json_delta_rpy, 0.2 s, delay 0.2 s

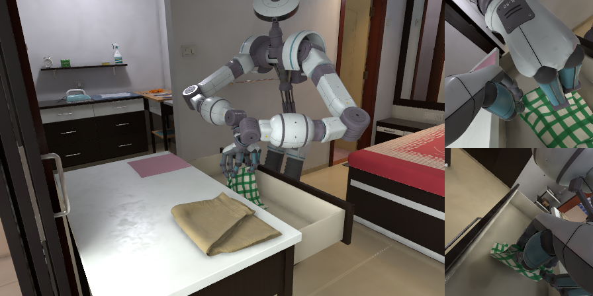R 458 283 859, 10 0 -99, 3 100 0, 2, tips 22 49 151, 28 71 154, 7 71 154. L 564 285 857, 12 2 -99, -10 99 0, 0, tips 23 -51 152, 33 -69 154, 6 -69 153. Base. Camera 1290 1363 1394, -51 -81 -30, -84 54 -3

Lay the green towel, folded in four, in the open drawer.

{"right": {"position": {"x": 0.6, "y": -1.1, "z": -0.1}, "grip": 0.00}, "left": {"position": {"x": 0.3, "y": -0.2, "z": -0.5}}}
